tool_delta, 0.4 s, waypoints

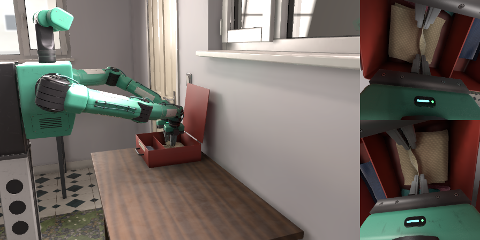R -50 568 1793, -9 98 19, 94 3 33, 4. L -86 567 1872, 6 98 -21, -94 -2 -33, 4. Base. Camera 618, 0 23 97, 100 2 0

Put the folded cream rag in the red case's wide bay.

R501485494501500500546 L502515494499499500545 B500500500
